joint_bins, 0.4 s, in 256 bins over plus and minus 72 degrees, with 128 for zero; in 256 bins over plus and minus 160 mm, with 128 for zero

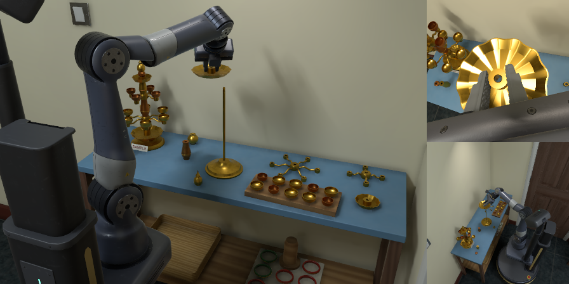R joints 28 7 74 35 75 -57, 504 -93 366, 59 31 -74, 47 -88 0, 24. Torso joints 329. Base. Camera -704 -574 774, 83 33 -46, 36 -93 -1

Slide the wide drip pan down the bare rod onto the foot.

137 139 123 135 136 108 0 128 128 128 128
